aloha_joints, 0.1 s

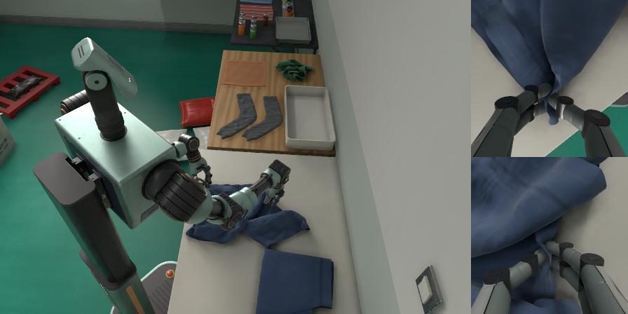R joints 27 -4 57 0 -81 6, 561 -189 28, 4 7 -100, 100 -7 3, 0, tips 0 -11 145, 12 2 146, -12 2 147. L joints 0 -10 88 11 -88 0, 419 93 26, 0 -36 -93, -100 0 0, 0, tips 0 6 145, 12 -5 148, -12 -7 143. Torso joints 832. Base. Camera -219 -691 1336, 49 46 -74, 69 -72 1
[0.006, -0.169, 1.532, 0.196, -1.534, -0.004, 0.00, 0.000, 0.006, 0.145, 0.012, -0.005, 0.148, -0.012, -0.007, 0.143, 0.466, -0.064, 0.990, 0.009, -1.418, 0.097, 0.00, 0.000, -0.011, 0.145, 0.012, 0.002, 0.146, -0.012, 0.002, 0.147, 0.832, 0.000, 0.000, 0.000]

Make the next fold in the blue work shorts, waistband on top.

[0.008, -0.170, 1.537, 0.196, -1.541, -0.002, 0.00, 0.000, -0.024, 0.125, 0.012, 0.022, 0.131, -0.012, 0.010, 0.135, 0.468, -0.055, 0.999, 0.023, -1.423, 0.100, 0.00, 0.000, 0.019, 0.127, 0.012, -0.021, 0.132, -0.012, -0.022, 0.132, 0.832, 0.000, 0.000, 0.000]
